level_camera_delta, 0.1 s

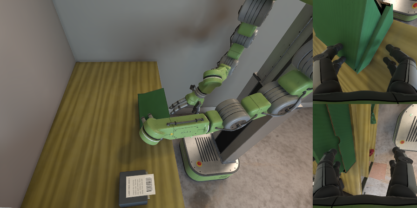R 198 675 525, -33 94 -4, 93 34 12, 126, tips 18 -75 146, 18 74 147, -18 74 147, -18 -75 146. L 22 687 421, 1 83 56, 47 49 -74, 102, tips 19 58 147, 18 -60 146, -18 -59 146, -18 58 146. Base. Camera 1546, 5 76 65, 100 -7 0

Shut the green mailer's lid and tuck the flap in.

R497457510501500495500t500500500i500499500r500501500 L503505501499501500484t500500500i500509502m500501501r500500500 B500500500
